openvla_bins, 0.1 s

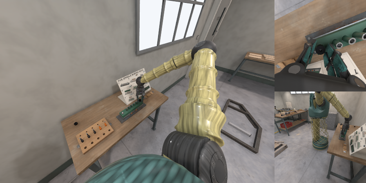R 31 83 978, 0 77 64, -100 5 -6, 34. Base. Camera 1609, 0 -77 -64

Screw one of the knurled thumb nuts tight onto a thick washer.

128 128 128 128 98 103 77 128 128 128
